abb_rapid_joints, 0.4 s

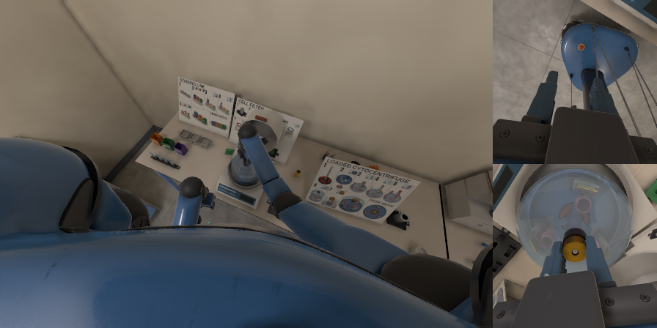R joints -36 29 71 0 -100 -97, 505 95 207, 0 1 -100, 73 68 0, 29. L joints 3 -31 139 0 -108 1, 236 223 221, 0 0 -100, 6 -100 0, 44. Torso joints 828. Base. Camera 93 13 955, 46 10 -88, 20 -98 0
T_ROB_R: MoveAbsJ [-36.1,28.7,71.3,0.3,-99.8,-96.6], vmax, fine, tool0;
T_ROB_R: g_MoveTo 28.7;
T_ROB_L: MoveAbsJ [2.8,-31.3,139.1,0.0,-108.0,0.7], vmax, fine, tool0;
T_ROB_L: g_MoveTo 43.9;
Set_torso [827.6];
Set_base [0.0,0.0,0.0];

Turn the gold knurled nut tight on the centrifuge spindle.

T_ROB_R: MoveAbsJ [-36.2,28.5,71.6,0.4,-99.6,-53.6], vmax, fine, tool0;
T_ROB_R: g_MoveTo 0.0;
T_ROB_L: MoveAbsJ [2.9,-31.3,139.1,0.0,-108.0,0.6], vmax, fine, tool0;
Set_base [0.1,0.1,0.0];
